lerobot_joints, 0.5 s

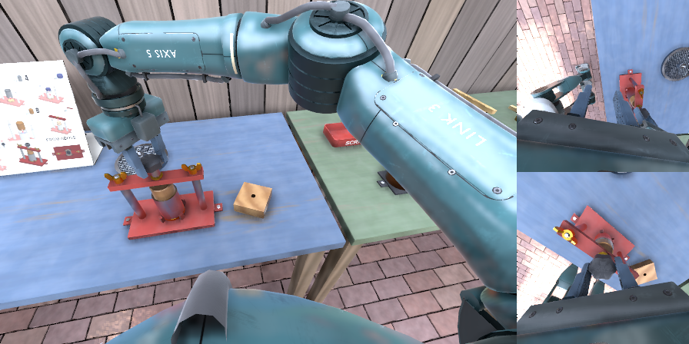R joints 105 -14 -101 55 -69 88 16, 466 135 1030, -1 -1 -100, 78 -63 -1, 43. L joints 120 69 -86 116 -64 113 -57, 340 306 1157, -1 -1 -100, 94 -34 -1, 40. Torso joints 397. Base. Camera 109 -16 1328, 70 -13 -71, -18 -98 0
{"right_j1.pos": 105.5, "right_j2.pos": -14.4, "right_j3.pos": -101.0, "right_j4.pos": 55.0, "right_j5.pos": -68.6, "right_j6.pos": 87.5, "right_j7.pos": 16.3, "right_grip.pos": 39, "left_j1.pos": 120.2, "left_j2.pos": 69.1, "left_j3.pos": -86.4, "left_j4.pos": 115.6, "left_j5.pos": -64.1, "left_j6.pos": 113.5, "left_j7.pos": -57.5, "left_grip.pos": 36, "t1.pos": 397.2, "forward.pos": 0.0, "left.pos": 0.0, "turn_left.pos": 0.0}

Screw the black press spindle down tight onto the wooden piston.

{"right_j1.pos": 109.5, "right_j2.pos": -15.6, "right_j3.pos": -107.6, "right_j4.pos": 55.0, "right_j5.pos": -61.7, "right_j6.pos": 83.5, "right_j7.pos": 82.3, "right_grip.pos": 30, "left_j1.pos": 120.2, "left_j2.pos": 69.1, "left_j3.pos": -86.4, "left_j4.pos": 115.5, "left_j5.pos": -64.2, "left_j6.pos": 113.5, "left_j7.pos": -57.6, "left_grip.pos": 36, "t1.pos": 397.0, "forward.pos": 0.0, "left.pos": 0.0, "turn_left.pos": 0.0}
